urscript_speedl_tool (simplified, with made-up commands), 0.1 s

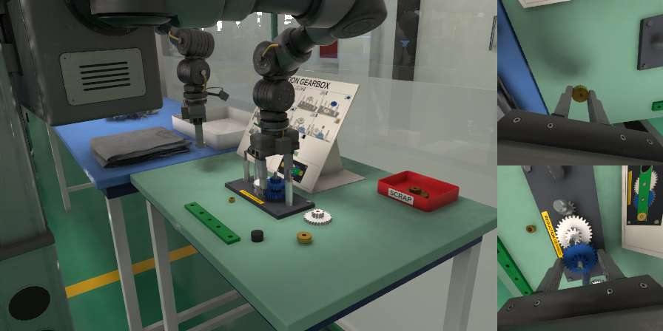R 50 361 903, 0 100 0, 86 0 52, 62. L -161 326 1145, 0 100 0, 14 0 -99, 28. Base. Camera 1220, -2 33 94, 100 5 0

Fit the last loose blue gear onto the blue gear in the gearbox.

right: speedl(in_tool([0.000, 0.000, 0.000, 0.00, 0.00, 0.00]), a=5)
right: rq_move(134)
left: speedl(in_tool([0.000, 0.000, 0.000, 0.00, 0.00, 0.00]), a=5)
left: rq_move(255)
set_base([0.000, 0.000, 0.00])
